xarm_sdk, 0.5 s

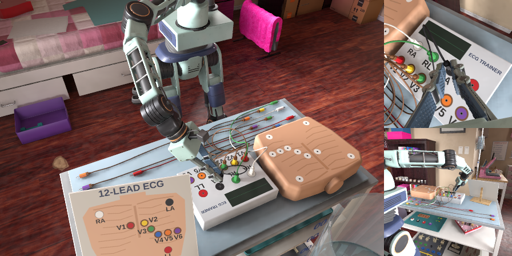R 673 -229 121, 38 48 -79, 76 -64 -2, 13. Base. Camera 1157 -542 860, -65 31 -69, 43 90 0
arm.set_servo_cartesian([673.4, -229.3, 120.5, -178.3, -37.7, 48.8])
arm.set_gripper_position(80)
base.move(0.0, 0.0, 0.0)

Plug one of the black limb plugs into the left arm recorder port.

arm.set_servo_cartesian([673.0, -231.4, 106.0, -177.4, -37.9, 48.2])
arm.set_gripper_position(0)
base.move(-0.1, 0.0, 0.0)
